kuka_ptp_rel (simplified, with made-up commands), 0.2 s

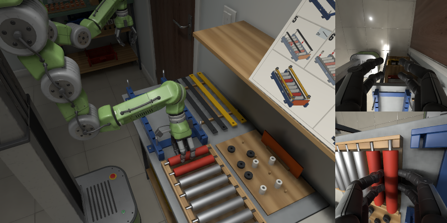R joints 5 13 -20 109 114 123 39, 438 -323 40, 0 -39 -92, 1 92 -39, 25, tips 18 -20 146, 18 21 146, -18 21 146, -18 -20 146. L joints 32 -6 55 66 64 -153 -148, 443 421 170, 0 0 -100, 100 0 0, 33, tips 18 25 147, 18 -25 147, -18 -25 147, -18 25 147. Torso joints 814. Base. Camera 190 -835 799, 25 69 -68, 92 -39 -5

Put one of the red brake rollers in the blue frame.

R: PTP_REL {A1 -1.24, A2 -0.21, A3 1.26, A4 3.75, A5 -5.54, A6 8.01, A7 -5.87}
R: GRIP(10.1)
L: GRIP(33.1)
